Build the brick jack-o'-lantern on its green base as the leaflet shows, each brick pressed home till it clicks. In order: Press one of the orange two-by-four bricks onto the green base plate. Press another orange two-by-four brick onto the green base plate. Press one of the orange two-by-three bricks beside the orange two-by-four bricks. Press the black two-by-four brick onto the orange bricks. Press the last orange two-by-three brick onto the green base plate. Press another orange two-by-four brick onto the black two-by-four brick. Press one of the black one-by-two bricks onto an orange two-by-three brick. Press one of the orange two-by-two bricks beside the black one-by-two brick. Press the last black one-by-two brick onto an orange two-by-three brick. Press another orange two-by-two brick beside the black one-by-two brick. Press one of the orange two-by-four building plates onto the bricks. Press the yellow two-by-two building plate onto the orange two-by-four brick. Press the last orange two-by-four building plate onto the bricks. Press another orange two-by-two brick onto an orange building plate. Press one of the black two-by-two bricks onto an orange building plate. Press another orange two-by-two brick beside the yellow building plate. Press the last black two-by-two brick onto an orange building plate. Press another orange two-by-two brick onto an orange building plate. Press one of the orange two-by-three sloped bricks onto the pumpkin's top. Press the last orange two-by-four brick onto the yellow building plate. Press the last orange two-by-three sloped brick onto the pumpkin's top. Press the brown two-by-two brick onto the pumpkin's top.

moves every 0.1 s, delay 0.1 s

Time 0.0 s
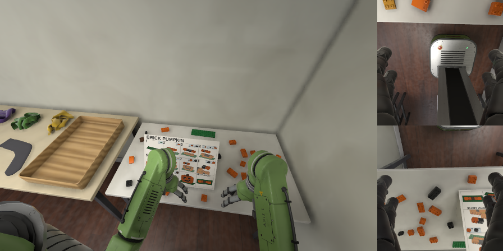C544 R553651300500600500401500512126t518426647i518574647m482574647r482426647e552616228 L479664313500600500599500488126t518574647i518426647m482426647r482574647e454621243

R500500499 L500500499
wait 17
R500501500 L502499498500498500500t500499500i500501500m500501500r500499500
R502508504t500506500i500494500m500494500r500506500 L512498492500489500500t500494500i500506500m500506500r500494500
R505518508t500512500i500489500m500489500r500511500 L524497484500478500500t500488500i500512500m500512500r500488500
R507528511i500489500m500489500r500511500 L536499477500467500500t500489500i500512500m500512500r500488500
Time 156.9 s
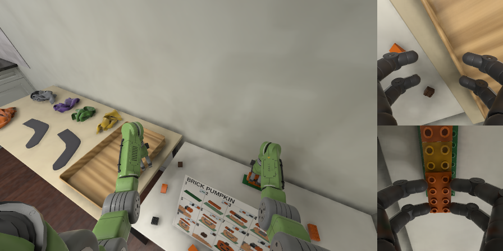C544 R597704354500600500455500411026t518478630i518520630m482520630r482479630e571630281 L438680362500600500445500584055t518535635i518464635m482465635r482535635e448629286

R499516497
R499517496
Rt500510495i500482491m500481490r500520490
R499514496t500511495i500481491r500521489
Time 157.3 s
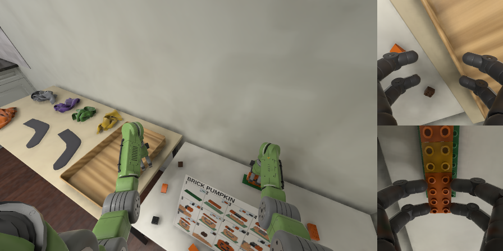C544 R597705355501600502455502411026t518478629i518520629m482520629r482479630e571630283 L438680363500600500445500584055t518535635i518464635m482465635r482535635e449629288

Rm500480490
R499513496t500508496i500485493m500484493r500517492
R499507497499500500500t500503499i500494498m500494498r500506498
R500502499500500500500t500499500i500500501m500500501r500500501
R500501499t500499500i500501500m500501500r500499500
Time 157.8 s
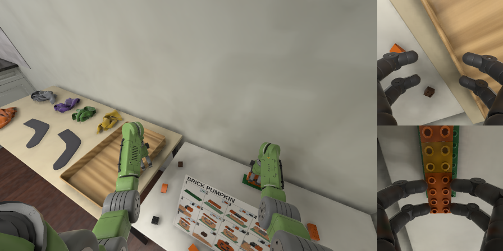C544 R597705355501600501455502411026t518478629i518520629m482520629r482479630e571630283 L438680363500600500445500584055t518535635i518464635m482465635r482535635e449629288

Rt500497500i500502500m500502500r500498500
R499500498t500497500i500503500m500503500r500497500
R499497498t500494501i500507501m500507501r500493501
R499487498t500491504i500513505m500512505r500486505
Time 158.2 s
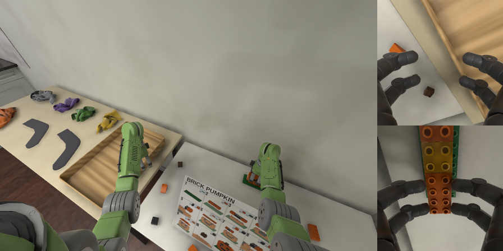C544 R597705354500600501455501411030t518475629i518522629m482522629r482477630e570631281 L438680362500600500445500584055t518535635i518464635m482465635r482535635e448629286

R496476499t500491504i500512506m500512506r500488505
R477471502500495500500t500494504r500492504
R456470504500491500500r500498502
R445470505499489500500
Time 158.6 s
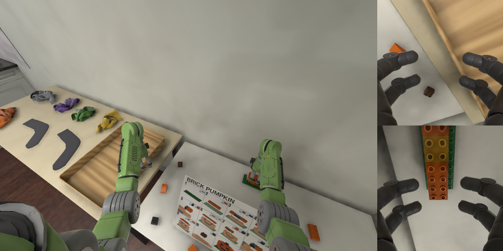C544 R593697354501600502457502410052t518466633i518534634m482534634r482465635e568632279 L438680362500600500445500584055t518535635i518464635m482465635r482535635e448629286

R442470504499488500500i500501501
R442470502499488501500
R443469499499487501500t500499501
R445468497499487501500
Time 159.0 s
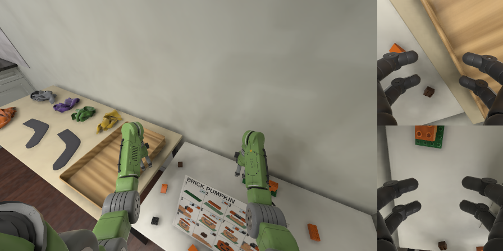C544 R569684356501600502473502404054t518465635i518536635m482535635r482464635e559632279 L438680362500600500445500584055t518535635i518464635m482465635r482535635e449629286

R445468495499486500500
R444467492499486500500
R445467489499486501500
R447466486499485501500
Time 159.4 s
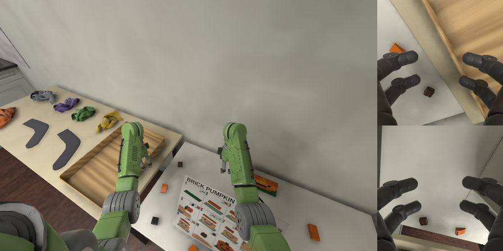C544 R546671354501600502492502400055t518465635i518536636m482535635r482464635e550629278 L438680362500600500445500584055t518535635i518464635m482465635r482535635e448629286

R449465483499484501500
R450464479499484500500
R452465475499484500500
R454467469499483500500
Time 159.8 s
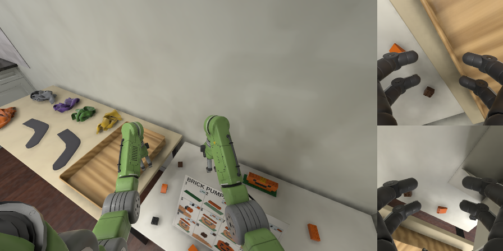C544 R524656347500600502515502401055t518465635i518536636m482535635r482464635e542621276 L438680362500600500445500584055t518535635i518464635m482465635r482535635e449629286

R456471464499482501500
R458483457499481501500
R461496452498481500500
R466509449498481500500e499491465 Le500501501
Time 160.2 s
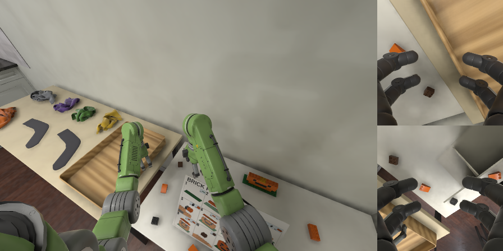C544 R506645333500600502539502408055t518465635i518536636m482535635r482464635e536611267 L438680362500600500445501584055t518535635i518464635m482465635r482535635e449629286

R472519448499482500500e504502466
R479531450499484500500 Le500499500
R485540454499486500500
R489544455499487501500
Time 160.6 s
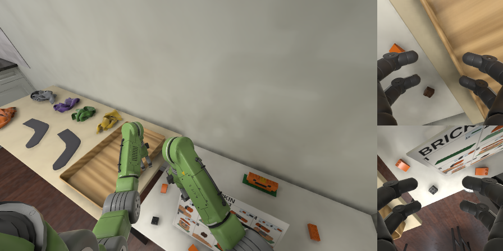C544 R493652312501600501562500421055t518465635i518536636m482535635r482464635e537613252 L438680362500600500445500584055t518535635i518464635m482465635r482535635e449629287

R491544454499488501500
R493543453500488500500
R495542452500489500500
R497541451499489501500
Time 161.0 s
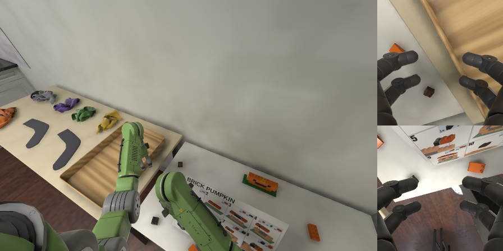C544 R489671292501600501575500434055t518465635i518536636m482535635r482464635e544626240 L438681362500600500445500584055t518535635i518464635m482465635r482535635e449629287

R498541451499489501500
R500540451500489500500
R502540450500489500500
R503539450499489501500
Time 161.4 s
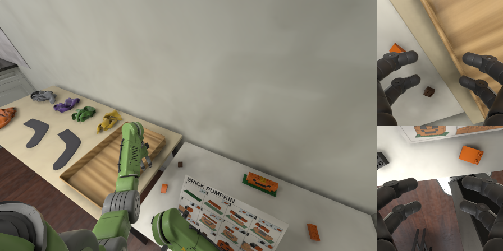C544 R488689272501600501585500447055t518465635i518536636m482535635r482465635e553634232 L438681363500600500445500584055t518535635i518464635m482465635r482535635e449629287

R504538451499490501500
R504532457499492501500
R504525467499494501500
R502514482
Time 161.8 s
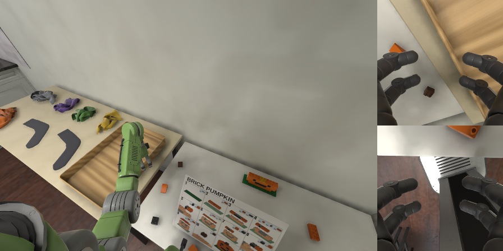C544 R489705252501600501592500460055t518465635i518536636m482535635r482465635e562638229 L438681363500600500445500584055t518535635i518464635m482465635r482535635e449629287

R501505493
hold
R500499500500500500500
hold
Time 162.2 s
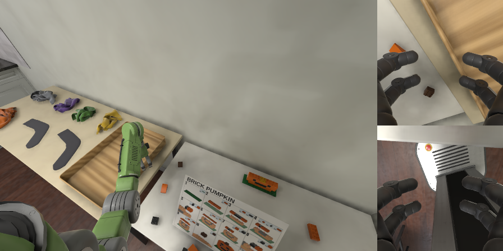C544 R490708248500600500593500463055t518465635i518536636m482535635r482465635e564638229 L438681363500600500445500584055t518535635i518464635m482465635r482535635e449629287

hold
hold
B500493497
B500482492
B501468486
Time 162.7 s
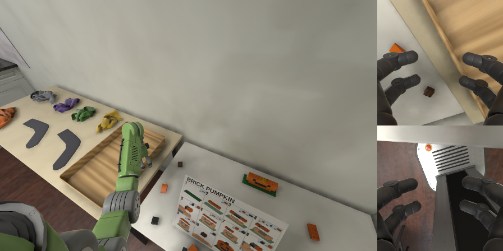C544 R491708248500600500593500463055t518465635i518536636m482535635r482465635e565638229 L438681363501600500445501584055t518535635i518464635m482465635r482535635e450629287

B501457481
B501447477
B501442475
B501439473
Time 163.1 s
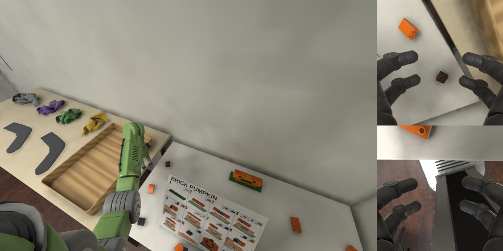C544 R491708248500600500593500463055t518465635i518536636m482535635r482465635e566638229 L439681362500600500445501584055t518535635i518464635m482465635r482535635e450629287

B501439473
B501442475
R499500499 B501449478
B500458481
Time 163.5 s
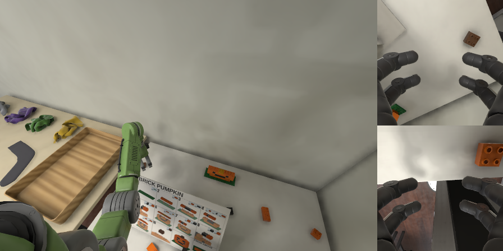C544 R489708248500600500593500463055t518465635i518536636m482535635r482465635e563638229 L437680362500600500445500584055t518535635i518464635m482465635r482535635e448629287

B500469486
B500482492
hold
hold
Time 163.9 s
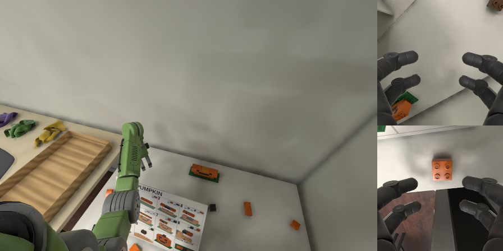C544 R488708248500600500593501463055t518465635i518536636m482535635r482465635e561638230 L436680363500600500445500584055t518535635i518464635m482465635r482535635e446629287

hold
hold
hold
hold
